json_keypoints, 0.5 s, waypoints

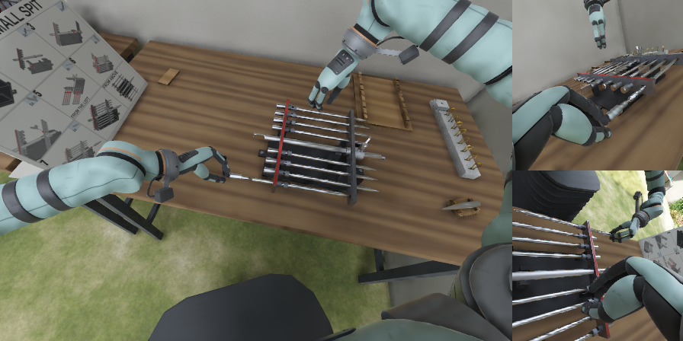R 504 -290 169, 12 -17 -98, -24 95 -19, 16, tips 12 25 105, 17 53 105, 4 54 106. L 419 -29 72, -24 -52 -82, -68 69 -24, 3, tips 13 -32 105, 18 -46 105, 3 -47 105. Base. Camera 172 -21 487, 50 -17 -85, -25 -97 5
{"right": {"points": [488.7, -269.8, 286.4, 507.8, -307.0, 172.4, 499.3, -272.8, 165.5], "thumb": [12.2, 25.0, 104.5], "index": [17.4, 53.4, 105.5], "middle": [3.7, 53.5, 105.7]}, "left": {"points": [447.5, 33.4, 170.4, 411.1, -21.2, 69.3, 426.5, -36.9, 74.8], "thumb": [12.8, -31.7, 104.7], "index": [17.8, -46.4, 104.9], "middle": [3.4, -47.5, 105.1]}, "base": [0.0, 0.0, 0.000]}

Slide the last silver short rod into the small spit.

{"right": {"points": [488.7, -269.7, 286.4, 507.8, -306.7, 172.5, 499.3, -272.6, 165.6], "thumb": [12.2, 24.4, 104.5], "index": [17.3, 53.3, 105.5], "middle": [3.7, 53.6, 105.7]}, "left": {"points": [446.1, 30.6, 170.9, 409.5, -23.9, 69.8, 425.2, -39.9, 75.4], "thumb": [13.6, -31.7, 104.6], "index": [18.0, -47.0, 105.3], "middle": [3.3, -46.8, 105.5]}, "base": [-0.1, 0.0, 0.000]}
